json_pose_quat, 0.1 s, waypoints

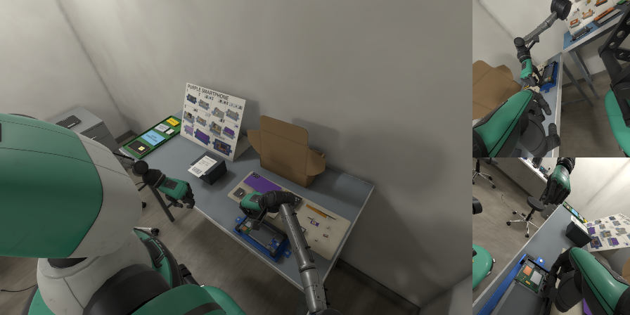R 419 41 26, -2 10 -100, -8 99 10, 0, tips 17 40 107, 19 52 108, 6 43 74, -10 40 66, -22 39 59. L 272 233 72, 6 -12 -99, -48 87 -13, 8, tips 17 -31 106, 18 -63 107, 6 -44 74, -10 -40 66, -21 -39 60. Base. Camera 124 -321 760, 45 58 -67, 70 -70 -14
{"right": {"position": [0.419, 0.041, 0.026], "rotation": [0.006, 0.038, -0.998, -0.048], "gripper": 0.000, "thumb": [0.017, 0.040, 0.107], "index": [0.019, 0.052, 0.108], "middle": [0.006, 0.043, 0.074], "ring": [-0.010, 0.040, 0.066], "little": [-0.022, 0.039, 0.059]}, "left": {"position": [0.272, 0.233, 0.072], "rotation": [0.017, -0.248, 0.966, -0.066], "gripper": 0.008, "thumb": [0.017, -0.031, 0.106], "index": [0.018, -0.063, 0.107], "middle": [0.006, -0.044, 0.074], "ring": [-0.010, -0.040, 0.066], "little": [-0.021, -0.039, 0.060]}, "base": [0.000, 0.000, 0.000]}

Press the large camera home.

{"right": {"position": [0.420, 0.040, 0.018], "rotation": [0.006, 0.039, -0.998, -0.048], "thumb": [0.019, 0.053, 0.098], "index": [0.022, 0.038, 0.098], "middle": [0.006, 0.043, 0.071], "ring": [-0.010, 0.040, 0.063], "little": [-0.021, 0.039, 0.057]}, "left": {"rotation": [0.019, -0.246, 0.967, -0.063], "thumb": [0.017, -0.030, 0.106], "index": [0.017, -0.064, 0.108], "little": [-0.021, -0.039, 0.059]}}
